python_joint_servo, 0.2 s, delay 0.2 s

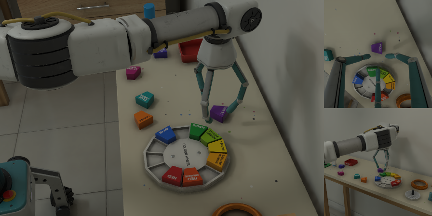R joints 110 41 -107 59 -78 85 -93, 712 -299 832, 0 0 -100, 34 -94 0, 54, tips 0 -33 199, 29 17 199, -29 17 199. Torso joints 220. Camera 459 -1030 1513, 13 75 -65, 97 -22 -6
arm.servo_j([1.918, 0.714, -1.869, 1.036, -1.365, 1.482, -1.630])
arm.gripper.move(0.054)
arm.move_thumb(0.000, -0.033, 0.199)
arm.move_index(0.029, 0.017, 0.199)
arm.move_middle(-0.029, 0.017, 0.199)
torso.move(0.220)

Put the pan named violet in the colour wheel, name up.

arm.servo_j([1.890, 0.668, -1.862, 1.001, -1.366, 1.458, -1.615])
arm.move_thumb(0.000, -0.034, 0.199)
